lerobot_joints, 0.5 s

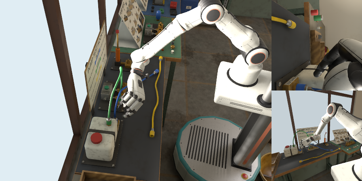R joints -18 45 93 -79 -71 11, 623 418 103, 46 59 -67, -71 70 13, 18, tips 21 39 176, 22 95 178, 9 62 105, -14 57 94, -30 55 85. Torso joints 573. Camera 352 1202 1115, 18 -67 -72, -95 -30 4
{"j1.pos": -18.3, "j2.pos": 45.4, "j3.pos": 93.4, "j4.pos": -78.9, "j5.pos": -71.5, "j6.pos": 11.2, "grip.pos": 13, "thumb_x.pos": 21.4, "thumb_y.pos": 38.6, "thumb_z.pos": 176.5, "index_x.pos": 21.7, "index_y.pos": 95.0, "index_z.pos": 178.1, "middle_x.pos": 9.1, "middle_y.pos": 61.7, "middle_z.pos": 105.1, "ring_x.pos": -14.3, "ring_y.pos": 56.8, "ring_z.pos": 94.2, "little_x.pos": -30.1, "little_y.pos": 55.1, "little_z.pos": 84.8, "t1.pos": 573.2}

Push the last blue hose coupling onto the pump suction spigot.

{"j1.pos": -18.3, "j2.pos": 42.5, "j3.pos": 99.1, "j4.pos": -74.9, "j5.pos": -68.1, "j6.pos": 7.7, "grip.pos": 14, "thumb_x.pos": 21.2, "thumb_y.pos": 39.1, "thumb_z.pos": 176.4, "index_x.pos": 21.2, "index_y.pos": 94.8, "index_z.pos": 178.0, "middle_x.pos": 8.3, "middle_y.pos": 62.6, "middle_z.pos": 105.0, "ring_x.pos": -14.2, "ring_y.pos": 57.0, "ring_z.pos": 94.1, "little_x.pos": -29.7, "little_y.pos": 55.1, "little_z.pos": 85.0, "t1.pos": 573.2}
